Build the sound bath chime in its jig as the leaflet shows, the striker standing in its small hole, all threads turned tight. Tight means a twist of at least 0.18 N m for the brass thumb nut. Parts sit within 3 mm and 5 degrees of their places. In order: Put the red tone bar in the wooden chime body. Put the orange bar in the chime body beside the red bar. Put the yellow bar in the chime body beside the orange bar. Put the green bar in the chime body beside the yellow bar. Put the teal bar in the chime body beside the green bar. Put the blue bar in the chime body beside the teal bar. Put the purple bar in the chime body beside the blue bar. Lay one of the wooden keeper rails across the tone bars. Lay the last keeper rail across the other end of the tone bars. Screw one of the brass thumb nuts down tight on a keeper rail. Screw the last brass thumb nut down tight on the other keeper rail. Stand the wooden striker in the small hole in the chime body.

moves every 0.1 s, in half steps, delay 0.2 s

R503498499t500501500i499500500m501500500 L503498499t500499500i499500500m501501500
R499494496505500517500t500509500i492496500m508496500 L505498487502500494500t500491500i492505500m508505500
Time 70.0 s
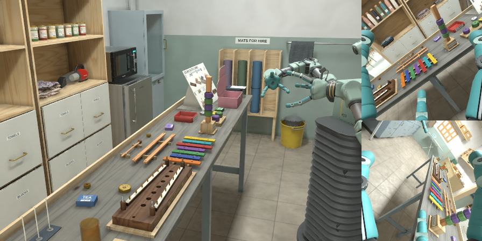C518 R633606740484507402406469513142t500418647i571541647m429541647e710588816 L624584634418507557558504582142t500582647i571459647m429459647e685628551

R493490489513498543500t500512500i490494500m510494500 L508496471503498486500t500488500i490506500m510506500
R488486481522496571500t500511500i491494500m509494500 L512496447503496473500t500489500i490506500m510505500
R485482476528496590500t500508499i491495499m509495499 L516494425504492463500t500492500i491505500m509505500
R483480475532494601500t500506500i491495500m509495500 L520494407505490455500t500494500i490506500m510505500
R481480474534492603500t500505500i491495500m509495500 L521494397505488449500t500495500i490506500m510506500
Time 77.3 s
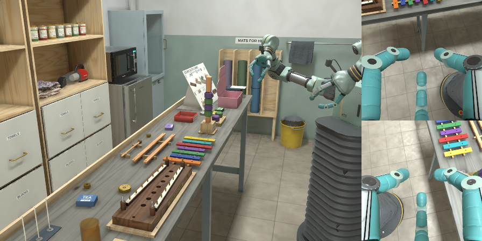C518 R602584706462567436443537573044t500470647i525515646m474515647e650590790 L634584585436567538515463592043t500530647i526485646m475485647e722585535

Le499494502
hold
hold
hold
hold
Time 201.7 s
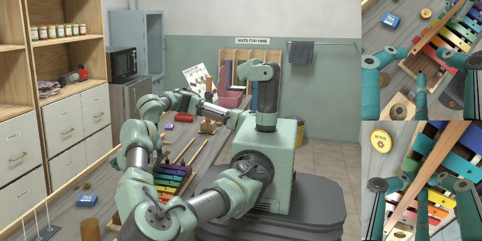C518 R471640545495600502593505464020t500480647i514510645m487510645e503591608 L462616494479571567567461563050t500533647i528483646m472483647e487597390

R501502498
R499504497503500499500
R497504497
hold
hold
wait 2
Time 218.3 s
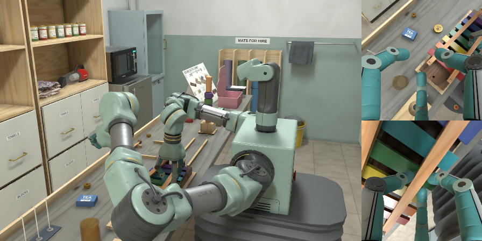C518 R492646538495600503596506473024t500477647i515510646m484510646e502594606 L449597492473570567565462566044t500531646i526485646m474485646e484589394

R495392568496432528500t500493499i509505500m492504500 L457428491502494505500
R490394588498428531500m493504501 L468446495501496504500
R485398603501426534500i507503500m494503501 L482466498
R482404610504426535500t500499500
R481406614508428539500
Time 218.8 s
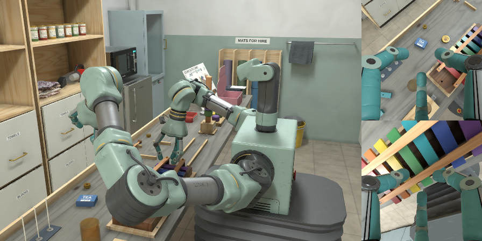C518 R490627549478597494596522514043t500469647i524515646m476514646e513583618 L437579489469567567564463567046t500531646i527485646m474484646e481582399

R481406614509428539500
R481406614513430543500
R480408616514432543500
R480408616518434545500
R480408616522436546500
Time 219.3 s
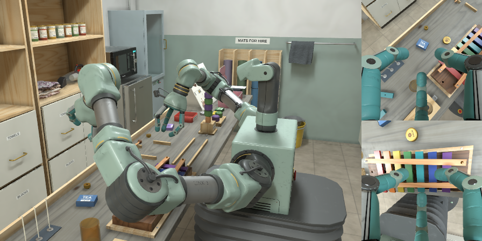C518 R485608571459589483569543558045t500469647i527516646m474515647e538579637 L436578489468567567564463568046t500531646i527485646m474484646e480581400

R481408614525438549500
R481410614527440550500
R482414606526444547500
R483422596525452543500
R488438576522462535500
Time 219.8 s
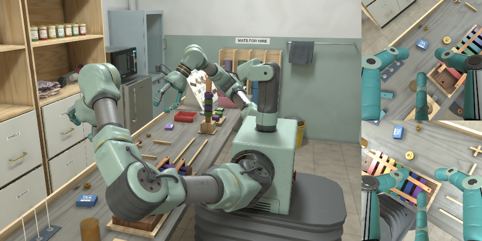C518 R480591591443578474527548583045t500469647i527516646m474515647e558583646 L436578489468567567564463568046t500531646i527485646m474484646e480581400

R491454556518474528500 L503498499
R495472532511484517500
hold
hold
hold
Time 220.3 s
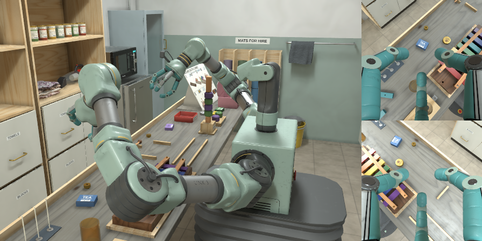C518 R477579607433567468494538592045t500469647i527516646m474515647e564585649 L436578489468567567564463568046t500531646i527485646m474484646e480582400

hold
hold
hold
R503498497
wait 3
B500499501
B498493506
B496482517
R506498502 B493467529
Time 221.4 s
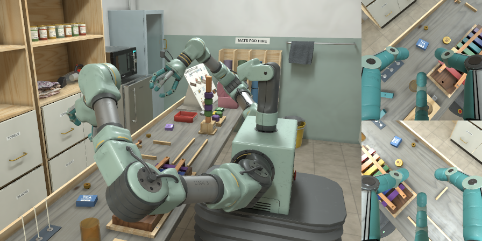C518 R477579607433567468493537593045t500469647i527516646m474515647e564585649 L436578489468567567564463568046t500531646i527485646m474484646e481582400

B491455541
B488445549
B488438555
B487435557
B488436558
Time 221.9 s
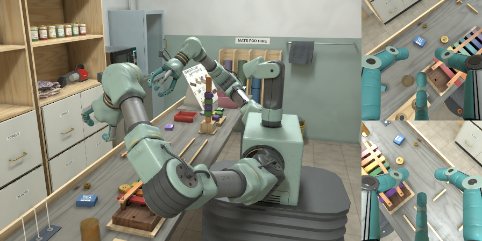C518 R476579611437567461483537591046t500469647i527516646m474515647e558585662 L448578489461567563556463574046t500531646i527485646m474484646e501581406

B488440555
B490446548
B491456539
B494469528
B496483516
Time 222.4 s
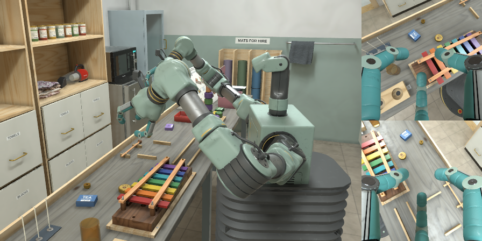C518 R472579619446567449465537586046t500469647i527516646m474515647e543585685 L468578495449567554540463584046t500531646i527485646m474484646e537582423

hold
hold
hold
hold
hold
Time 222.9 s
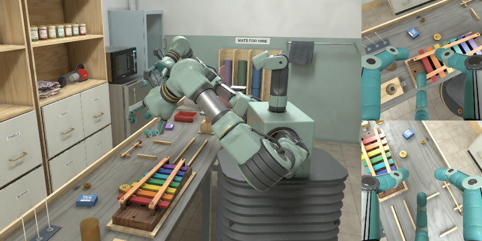C518 R471579621449567446461537584045t500469647i527516646m474515647e537585690 L473578496447567551536463586046t500531646i527485646m474484646e547582428

hold
hold
hold
hold
R498508516502504494500
